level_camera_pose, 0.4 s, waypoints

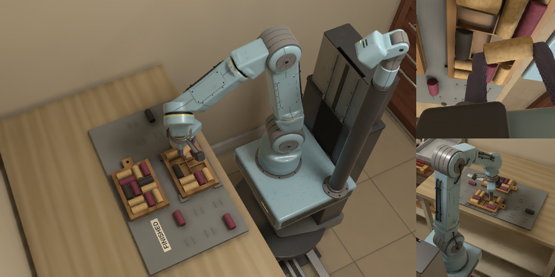R -79 1313 843, 0 100 1, 62 -1 79, 47. Camera 1408, 0 83 56, 100 0 0
R480828461500600501562499579047

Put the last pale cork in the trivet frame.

R488832453500600501590500544037
